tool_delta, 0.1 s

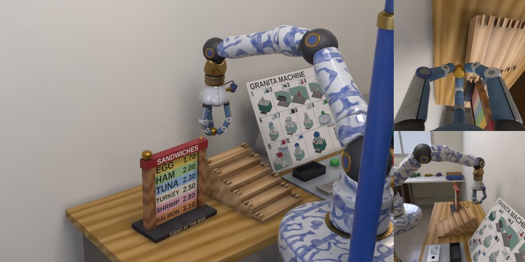R 58 686 1674, 0 100 1, 30 1 -96, 21, tips 0 -19 146, 16 9 146, -16 9 146. Base. Camera 865, 0 38 92, 100 -1 0

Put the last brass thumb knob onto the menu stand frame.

R475544460499500472485t500507497i491494495m508495496 B500500500
